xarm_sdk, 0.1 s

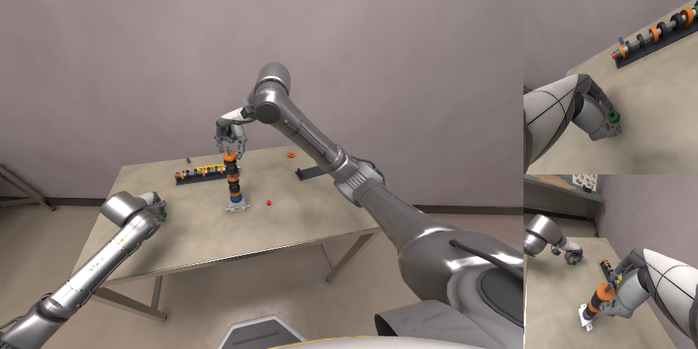R 587 -1 1046, -15 15 -98, 70 72 0, 31, tips 13 18 134, 17 83 136, 7 47 80, -11 44 71. L 596 294 776, 2 -8 -100, -97 -23 0, 20, tips 14 -25 135, 16 -76 136, 7 -47 81, -11 -43 71. Base. Camera 134 -14 1403, 68 -13 -72, -19 -98 0
right.set_servo_cartesian([587.4, -1.2, 1046.5, -179.8, -12.3, 135.6])
right.set_gripper_position(251)
right.move_thumb(13.3, 18.1, 134.0)
right.move_index(16.7, 83.0, 135.7)
right.move_middle(7.1, 46.9, 79.9)
right.move_ring(-10.7, 43.9, 71.0)
left.set_servo_cartesian([595.8, 293.9, 776.0, -179.9, -4.9, -76.6])
left.set_gripper_position(168)
left.move_thumb(14.3, -24.9, 134.5)
left.move_index(16.3, -76.4, 135.6)
left.move_middle(7.0, -46.6, 80.6)
left.move_ring(-10.7, -43.3, 71.0)
base.move(0.0, 0.0, 0.0)

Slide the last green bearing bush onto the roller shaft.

right.set_servo_cartesian([602.8, -16.2, 1053.6, -179.8, -12.3, 135.6])
right.set_gripper_position(256)
right.move_thumb(13.0, 17.6, 134.0)
right.move_index(16.7, 83.2, 135.7)
right.move_middle(7.1, 47.6, 79.4)
right.move_ring(-10.7, 44.2, 70.3)
left.set_servo_cartesian([595.5, 293.9, 774.5, -180.0, -4.9, -76.6])
left.set_gripper_position(73)
left.move_thumb(16.3, -34.9, 134.5)
left.move_index(16.3, -68.4, 135.6)
left.move_middle(6.9, -46.6, 80.7)
left.move_ring(-10.8, -43.0, 71.0)
base.move(0.1, 0.2, 0.0)
